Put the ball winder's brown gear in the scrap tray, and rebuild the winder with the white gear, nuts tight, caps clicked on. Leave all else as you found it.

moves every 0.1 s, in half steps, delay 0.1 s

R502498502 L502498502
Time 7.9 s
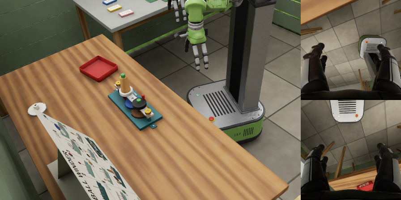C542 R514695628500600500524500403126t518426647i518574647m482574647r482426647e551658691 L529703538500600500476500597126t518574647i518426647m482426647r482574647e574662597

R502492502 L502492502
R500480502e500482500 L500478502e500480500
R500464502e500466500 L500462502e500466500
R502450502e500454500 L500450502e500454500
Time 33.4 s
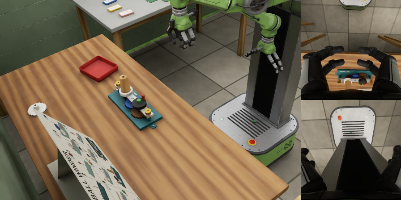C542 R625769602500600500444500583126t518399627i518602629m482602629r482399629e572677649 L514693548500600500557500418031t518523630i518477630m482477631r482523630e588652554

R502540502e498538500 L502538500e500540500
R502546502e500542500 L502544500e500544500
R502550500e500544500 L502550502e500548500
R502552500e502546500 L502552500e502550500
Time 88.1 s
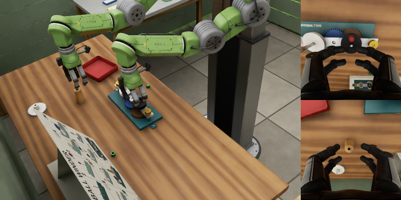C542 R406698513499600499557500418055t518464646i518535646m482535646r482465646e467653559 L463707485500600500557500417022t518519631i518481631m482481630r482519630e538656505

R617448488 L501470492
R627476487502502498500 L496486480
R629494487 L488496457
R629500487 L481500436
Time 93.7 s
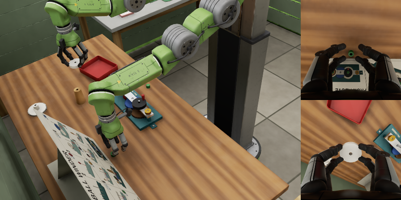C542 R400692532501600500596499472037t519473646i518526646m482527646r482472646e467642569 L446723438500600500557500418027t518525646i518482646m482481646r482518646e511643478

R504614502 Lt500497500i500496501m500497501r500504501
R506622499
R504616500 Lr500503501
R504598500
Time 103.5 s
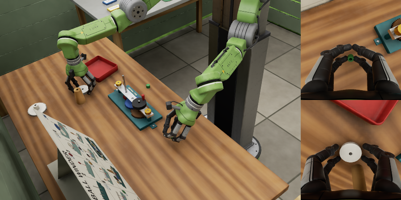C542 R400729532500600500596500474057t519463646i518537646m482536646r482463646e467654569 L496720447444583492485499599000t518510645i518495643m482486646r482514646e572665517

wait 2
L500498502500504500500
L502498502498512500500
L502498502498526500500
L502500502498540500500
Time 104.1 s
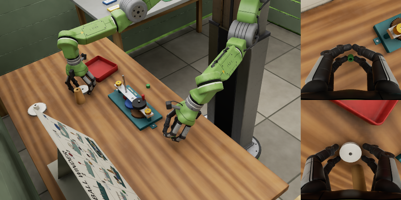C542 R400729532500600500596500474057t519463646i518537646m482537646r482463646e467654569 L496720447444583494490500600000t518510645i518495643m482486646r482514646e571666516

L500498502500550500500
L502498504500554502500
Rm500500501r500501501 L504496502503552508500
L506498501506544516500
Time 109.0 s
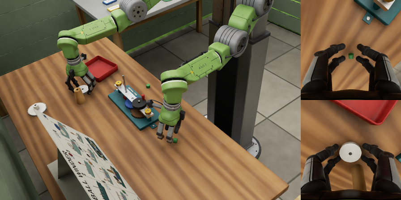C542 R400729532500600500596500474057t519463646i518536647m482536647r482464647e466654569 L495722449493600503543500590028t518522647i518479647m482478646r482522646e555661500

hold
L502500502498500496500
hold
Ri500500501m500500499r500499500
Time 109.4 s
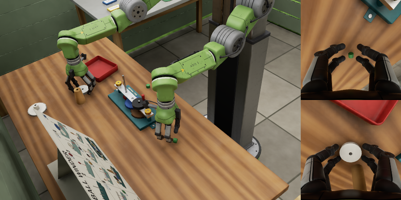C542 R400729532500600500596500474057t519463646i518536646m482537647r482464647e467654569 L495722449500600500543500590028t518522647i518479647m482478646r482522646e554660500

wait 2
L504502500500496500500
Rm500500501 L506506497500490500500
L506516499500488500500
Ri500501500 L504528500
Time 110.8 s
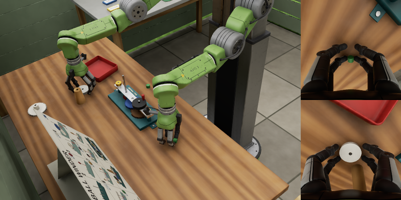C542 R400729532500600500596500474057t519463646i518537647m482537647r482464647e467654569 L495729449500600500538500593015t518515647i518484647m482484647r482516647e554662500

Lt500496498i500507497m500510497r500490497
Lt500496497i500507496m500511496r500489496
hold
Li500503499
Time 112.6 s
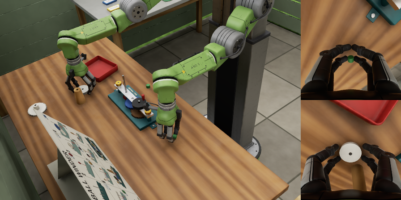C542 R400729532500600500596500474057t519463646i518537646m482536647r482464647e467654569 L495723449498600501541500591000t518509644i518493643m482485646r482514646e554661500

Ri500500501 L504496502513506525500
L506494497515502533500
L508494497516500535500
L508496497516500537500
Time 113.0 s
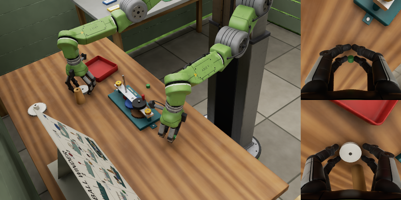C542 R400729532500600500596500474057t519463646i518537647m482536647r482463647e467654569 L495723449478597511544500590000t518509644i518493643m482485646r482514646e559663501

L508496499518500536500
L508496497518500536500
L510496497518500534500
L510498497516500535500
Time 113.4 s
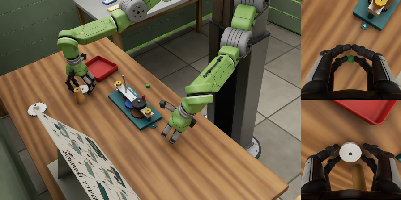C542 R400729532500600500596500474057t519463646i518537647m482536647r482463647e467654569 L496722449454586522544500590000t518509644i518493643m482485646r482514646e563664502

L510498499516500537500
L508498497518500536500
L510498497518500534500
Rm500501500 L508498497518500534500
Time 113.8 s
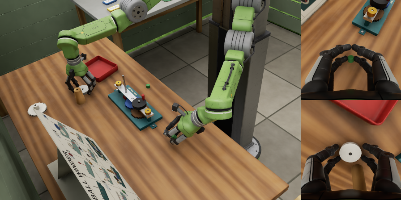C542 R400729532500600500596500474057t519463646i518537647m482536647r482463647e467654569 L497721448435569532544500590000t518509644i518493643m482485646r482514646e564665500

L508500499518500536500
L508502497516500537500
L510502497516498535500
L508506499513500529500
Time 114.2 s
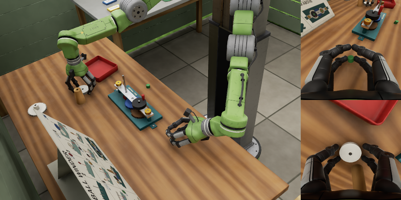C542 R400729532500600500596500474057t519463646i518537647m482537647r482463647e467654569 L498720448420546538543500590000t518509644i518493643m482485646r482514646e565667495

L506510499510500519500
L502514500505500512500
L502518502
L500516502
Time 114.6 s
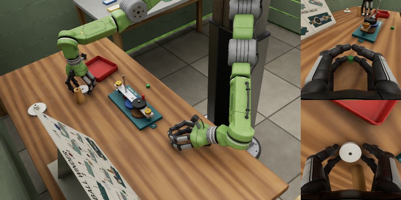C542 R400729532500600500596500474057t519463646i518537647m482537647r482463647e467654569 L499723447416536541544500590000t518509644i518493643m482485646r482514646e565668491

L500510502
hold
hold
L502500502t500502501i500497501m500507497r500493497
Lt500510502i500489502m500498499r500502499
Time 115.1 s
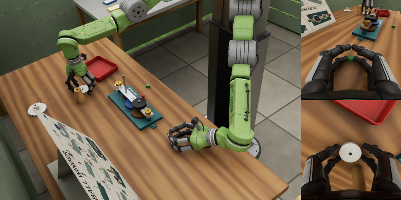C542 R400729532500600500596500474057t519463646i518537647m482537647r482463647e467654569 L499725447416536540543500590000t518509644i518493643m482485646r482515646e565668490

Lt500517502i500481503m500489500r500511500
Lt500517502i500482503m500487501r500513501
Lm500488501r500512501
Lm500494500r500506500
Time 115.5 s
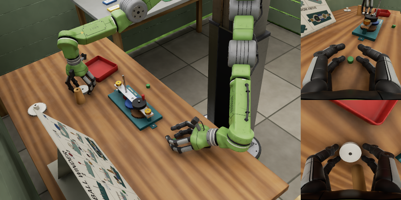C542 R400729532500600500596500474057t519463646i518537647m482537647r482463647e467654569 L499725447416536540543500590037t518527647i518475647m482474647r482526647e565669490

Rm500500499 Lm500498500r500502500
hold
L500498502i500499500
Rm500500501 L500496502
Rm500500501 L500486502
L502472502
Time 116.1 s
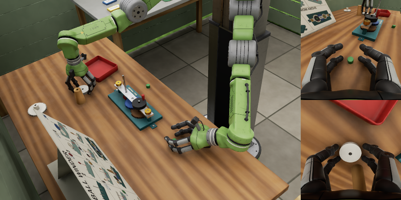C542 R400729532500600500596500474057t519463646i518537647m482537647r482463647e467654569 L499724447416536540543500590040t518528647i518472647m482472647r482528647e565668491

L500456502498500496500
L498446502495500490500
Rr500501500 L496442504492500481500
L494444505489500473500
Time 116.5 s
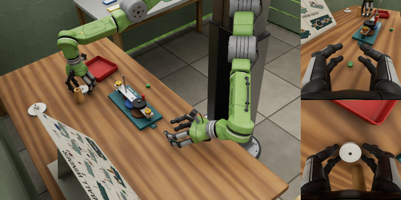C542 R400729532500600500596500474057t519463646i518536647m482537647r482463647e467654569 L498714447419544539543500590040t518528647i518472647m482472647r482528647e565666496

L492454505485502467500
L492470505482502466500
L494486505482500466500t500506500i500494500m500494500r500506500
L494494505484500465500t500508500i500491500m500492500r500508500
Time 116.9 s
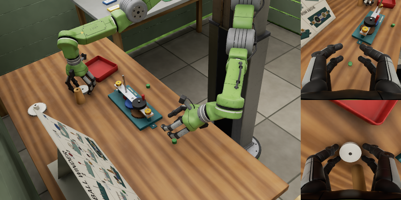C542 R400729532500600500596500474057t519463646i518537647m482537647r482463647e467654569 L497708448432566532543500590042t518529647i518471647m482471647r482529647e565662501

L492498505484500465500m500492500
L492498505482500466500
L495500507482500466500r500502500
L495500507482502466500e486498497
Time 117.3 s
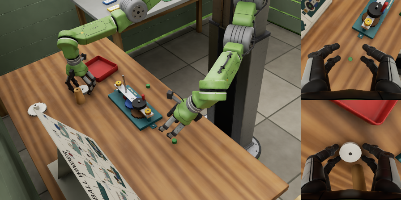C542 R400729532500600500596500474057t519463646i518537647m482537647r482464647e467654569 L496709448451584523543500590056t518536647i518464647m482464647r482536647e563660502

L494502505484502463500
L492502505484500463500
L494502505482500464500
Ri500500499 L494502505482500466500
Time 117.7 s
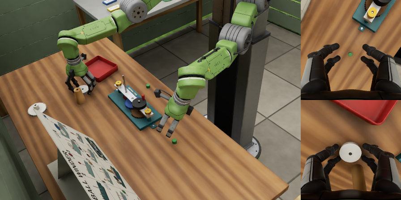C542 R400729532500600500596500474057t519463646i518537647m482537647r482464647e467655569 L495710449471595515543499590057t518536647i518463647m482464647r482536647e560659501

Rr500499500 L494502505482500466500
Rm500499500 L494504505485500467500
Ri500500501 L496502502487500475500
Ri500500501 L500502502490500483500
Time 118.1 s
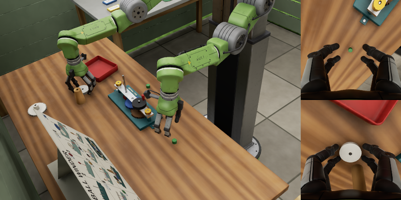C542 R400729532500600500596500474057t519463646i518537646m482537647r482464647e467655569 L495711449496600502543500590057t518536647i518463647m482464647r482536647e554657500

L500500504495500490500
hold
hold
L500496502500502500500
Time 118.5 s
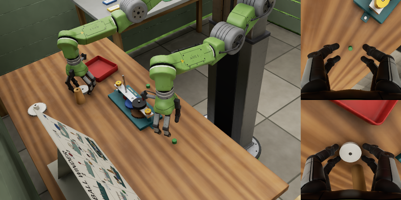C542 R400729532500600500596500474057t519463646i518537647m482537647r482464647e467655569 L495711449500600500543500590057t518536647i518463647m482464647r482536647e553657499

L495472509500514500500
L488450521500532500500
L474456539500558500500
L463480554500584500500
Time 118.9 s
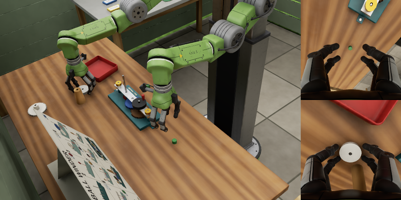C542 R400729532500600500596500474057t519463646i518536647m482537647r482463647e467655569 L493705452500600500557500582057t518536647i518463647m482464647r482536647e553655500

Rm500499499 L456496563500600500500
L453500567502604500500
L453500567502606500500
Rm500501501 L453498567500606500500
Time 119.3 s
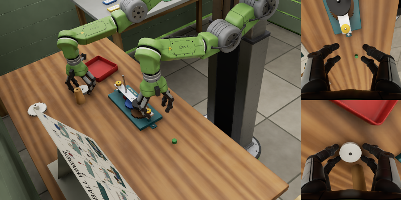C542 R400729532500600500596500474057t519463646i518537647m482535646r482463646e467655569 L482704466500600500598500517057t518536647i518463647m482464647r482536647e549656502

Rm500501501 L453498567500606502500
L453500569502606500500
L455498567502604500500
L458498561500596500500
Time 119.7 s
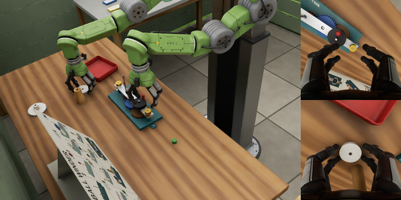C542 R400729532500600500596500474057t519463646i518537647m482536647r482463647e467655569 L472704480501600500584499445057t518536647i518463647m482464647r482536647e544658504

L468498545500574502500
L479504530502548502500
L491530515502524502500
L499556506
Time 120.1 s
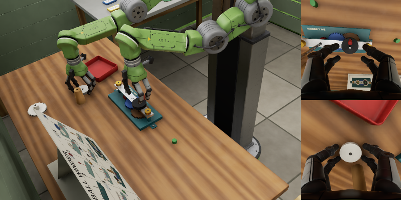C542 R399729532500600500596500474057t519463646i518537647m482536647r482463647e467655569 L467706487500600500557500418057t518536647i518463647m482464647r482536647e540659506

L502558502
L502542500
L502522500
Lt500497500i500503500m500503500r500497500
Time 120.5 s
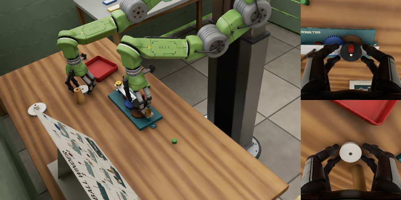C542 R400729532500600500596500474057t519463646i518537647m482536647r482463647e467655569 L467715487500600500556500417057t518536647i518463647m482464647r482536647e541663506

Ri500499499 Lt500491500i500509500m500508500r500492500
Lt500488500i500512500m500512500r500488500
Lt500496500i500505500m500504500r500496500
Ri500501500 Lt500496499i500507499m500507499r500493499
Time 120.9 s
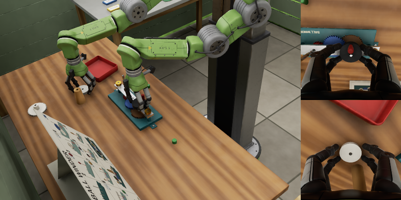C542 R400729532500600500596500474056t519463646i518536646m482536647r482463647e467655569 L467715487500600500557500418041t518528647i518471647m482471647r482529647e541663506

Ri500501501 Lt500491497i500513496m500513496r500487496
Lt500485496i500520494m500520494r500480494
Rr500501500 Lt500486496
hold
R502496500 L502494500t500492498i500513497m500512497r500488497
R502482500 L502470500
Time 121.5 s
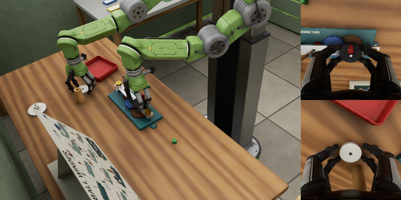C542 R400729532500600500596500473057t519463646i518537647m482536647r482464647e467655569 L467715487500600500557500418039t518527646i518472646m482473646r482527646e541663506

R502462500 L502446498
R502430500r500499500 L500444484t500491497i500514496m500513496
R502406500 L498458464t500489497i500516496m500515496r500485496
R502410500 L495478430t500491497i500514496m500513496r500487496
